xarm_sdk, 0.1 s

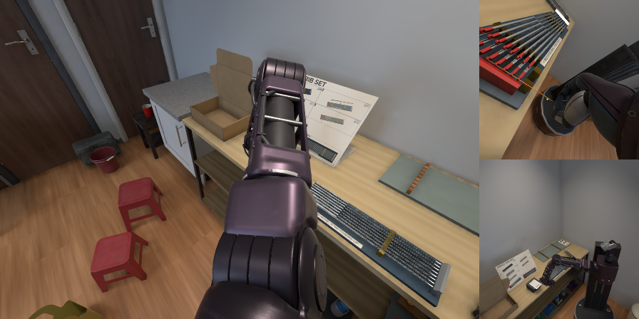R 100 -523 775, 1 2 -100, -79 61 0, 0, tips 15 35 90, 17 43 92, 5 37 55, -8 35 49, -18 35 44. Base. Head -72 42. Camera 75 -83 1330, 23 -70 -67, -95 -31 0
arm.set_servo_cartesian([99.6, -523.2, 774.9, 179.8, 1.5, -127.5])
arm.set_gripper_position(0)
arm.move_thumb(14.9, 34.8, 90.1)
arm.move_index(16.6, 43.3, 91.6)
arm.move_middle(5.3, 36.8, 55.4)
arm.move_ring(-8.1, 35.2, 49.1)
arm.move_little(-18.1, 34.7, 44.1)
base.move(0.0, 0.0, 0.0)
head.move(-72.0, 42.1)

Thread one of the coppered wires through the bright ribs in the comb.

arm.set_servo_cartesian([97.0, -527.5, 775.5, 179.9, 1.4, -127.4])
arm.move_thumb(15.5, 38.5, 88.2)
arm.move_index(17.0, 40.6, 90.0)
arm.move_middle(5.3, 36.7, 56.1)
arm.move_ring(-8.2, 34.6, 49.6)
arm.move_little(-17.7, 33.9, 44.7)
base.move(0.1, 0.1, 0.0)
head.move(-71.9, 42.1)
